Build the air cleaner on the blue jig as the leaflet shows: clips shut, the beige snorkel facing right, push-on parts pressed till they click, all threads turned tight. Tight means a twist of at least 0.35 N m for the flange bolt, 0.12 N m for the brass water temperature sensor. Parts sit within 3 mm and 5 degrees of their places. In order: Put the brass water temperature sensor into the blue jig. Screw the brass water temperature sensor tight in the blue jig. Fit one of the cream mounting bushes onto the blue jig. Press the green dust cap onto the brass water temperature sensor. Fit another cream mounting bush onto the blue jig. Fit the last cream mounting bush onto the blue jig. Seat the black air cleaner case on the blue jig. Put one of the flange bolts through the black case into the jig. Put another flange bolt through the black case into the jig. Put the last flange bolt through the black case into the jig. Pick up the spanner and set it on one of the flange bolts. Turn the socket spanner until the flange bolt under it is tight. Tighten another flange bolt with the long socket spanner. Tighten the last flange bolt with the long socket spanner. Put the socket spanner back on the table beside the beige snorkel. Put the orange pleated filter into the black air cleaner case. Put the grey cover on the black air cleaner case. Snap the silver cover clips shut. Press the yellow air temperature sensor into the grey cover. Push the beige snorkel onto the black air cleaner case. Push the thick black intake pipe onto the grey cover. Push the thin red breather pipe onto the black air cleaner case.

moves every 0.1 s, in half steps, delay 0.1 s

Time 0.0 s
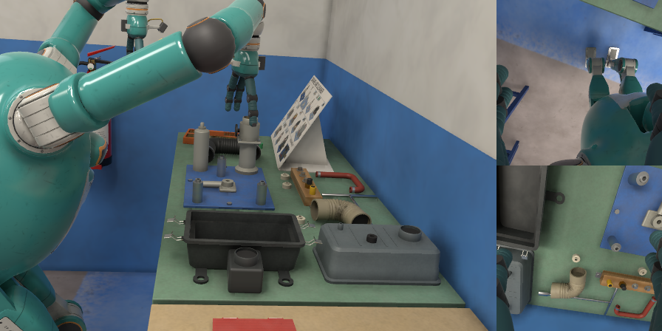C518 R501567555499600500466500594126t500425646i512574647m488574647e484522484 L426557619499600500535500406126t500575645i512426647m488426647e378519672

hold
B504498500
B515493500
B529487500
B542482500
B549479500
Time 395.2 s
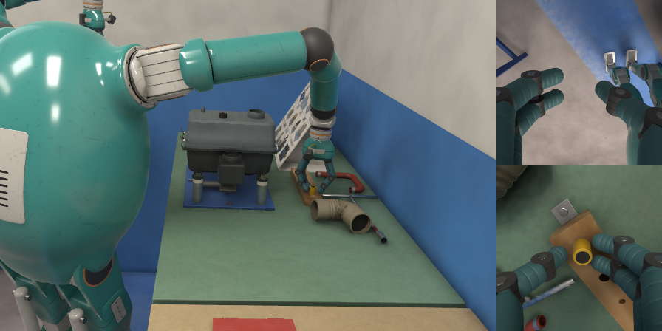C518 R556628600500600500410500543022t500480645i512520646m488519647e537526542 L383557658496600502577504436030t500524646i512477646m488477646e317518637

Rt500505500i500496500m500495500
Rt500505500i500496500m500495500
Rt500505500i500496500m500495500
Rt500500499i500496500m500499500
Rt500505498i500497499m500496498
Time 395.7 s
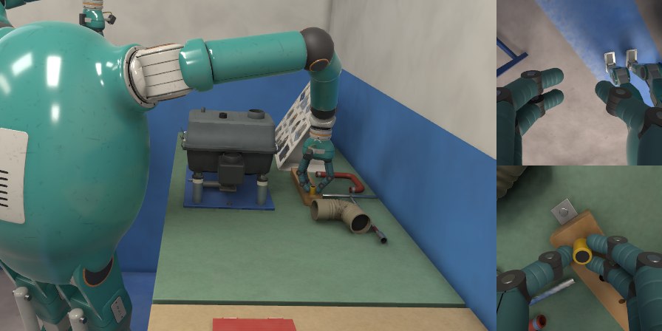C518 R556628600500600500410500543010t500487646i512515647m488513647e537526542 L383557658496600502577504436030t500524646i512477646m488477646e317518637

Rt500515493i500490496m500488495
Rt500524488i500484493m500482492
Rt500519491i500487494m500486494
Rm500486494
Rt500517492i500486494
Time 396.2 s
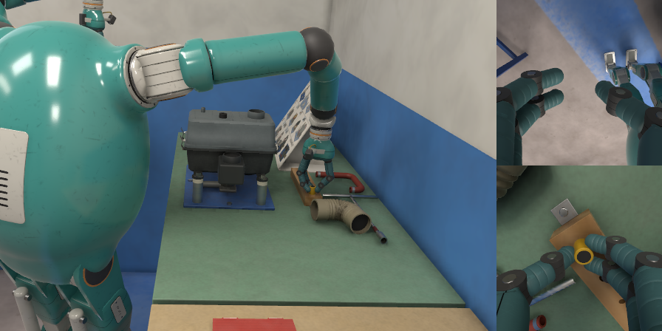C518 R556628600500600500410500543006t500489645i512513646m488511646e537526542 L383557658496600502577504436030t500524646i512477646m488477646e317518637

hold
hold
R499452499
R496404499e494446475
R492380500
R486376500t500519490i500484493m500484493
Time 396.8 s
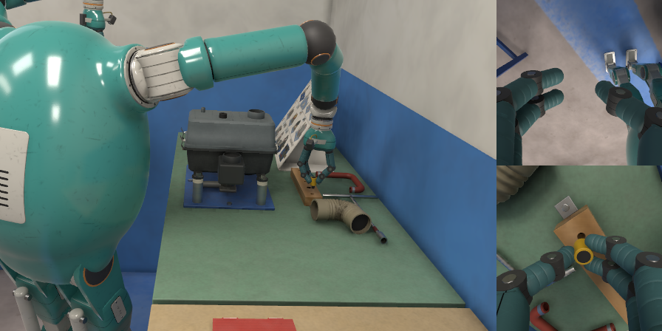C518 R556618600500600500410500543006t500489645i512513646m488511646e536520539 L383557658496600502577504436030t500524646i512477646m488477646e317517636

R482380499497500500500t500518491i500485494m500485493
R483376503t500520489i500483492m500483492
R484372502t500523488i500482492m500481491
R483372501t500524487i500481491m500480491
R483376501e484462488
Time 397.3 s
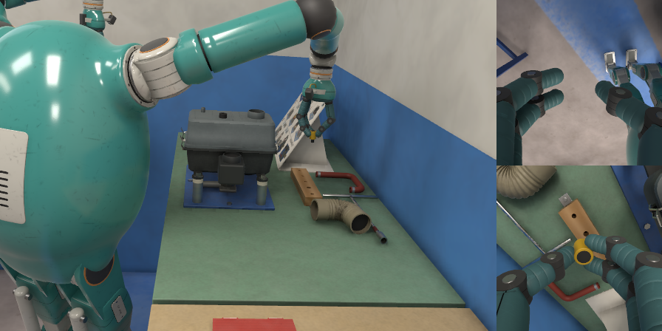C518 R552584600500600500410500543006t500489645i512513646m488511646e534506530 L383557658496600502577504436030t500524646i512477646m488477646e317517636

R477380504t500523487e480458495
R445410506
R410444508
R387470509t500521489i500482492m500483492
R376490509t500516492i500486494m500487494
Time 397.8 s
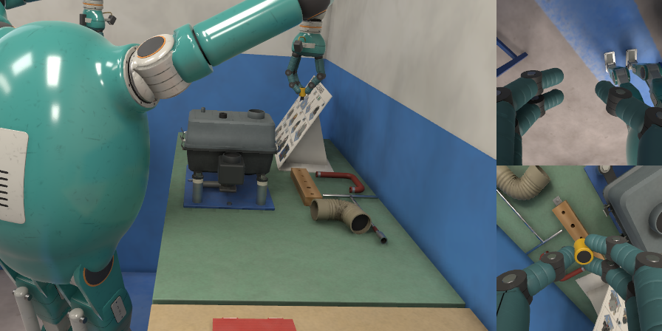C518 R539557601500600500410500543005t500489645i512513646m488510646e529497527 L383557658496600501577504436030t500524646i512477646m488477646e317518636

R374500511t500517492i500485494m500486494e479472519
R373504512t500516492i500486494m500487494e475470526
R373508512t500519490i500484493m500485493e473470532
R379520509t500520490i500483493m500484493
R401546509t500522488i500481492m500482492
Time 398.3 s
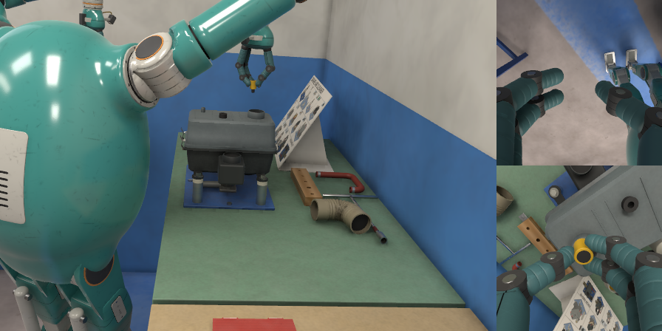C518 R508556604501600500410501543006t500489645i512513646m488510646e523489533 L383557658496600502577504436030t500524646i512477646m488477646e317517636

R431564506t500523487i500480491m500481491
R465546502
R489516500
Rt500521489i500482492m500483492
Rt500516493i500486494m500487495
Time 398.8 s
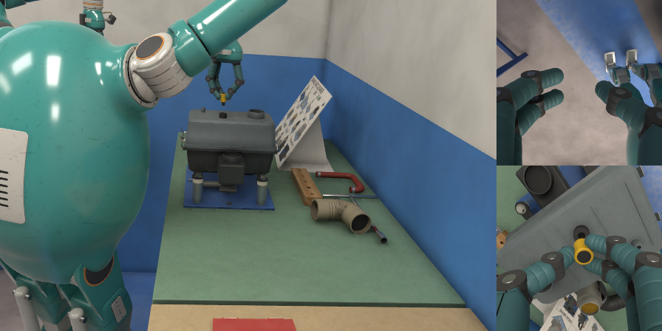C518 R489567606500600500410500543005t500489645i512513646m488510646e520488541 L383557658496600502577504436030t500524646i512477646m488477646e317517636

R501502501500500503500
R504518501502498504500t500516492m500487494
R504530501503498506500
R503522500503500506500
hold
